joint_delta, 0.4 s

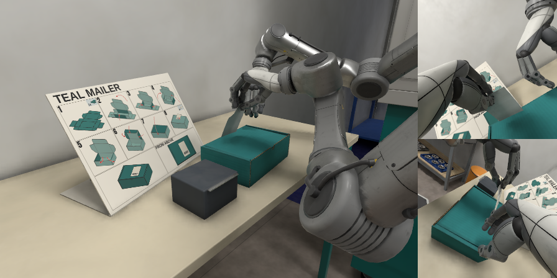R joints 37 30 -13 91 75 -99 -50, 634 -215 140, -7 1 -100, 4 100 0, 32, tips 15 27 134, 25 75 136, 7 74 136, -11 75 131. L joints 28 6 -58 103 -38 -78 65, 609 -63 195, 59 -2 -81, -81 4 -59, 0, tips 18 -46 133, 24 -58 135, 6 -59 135, -12 -57 130. Torso joints 802. Base. Camera 252 580 372, 56 -75 -36, -81 -59 -1

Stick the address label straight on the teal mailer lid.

R500500500501500500501499t500500500i500500499m500500500r500500500 L528460502444506498510500t497492497i499507498m500503499r500500500
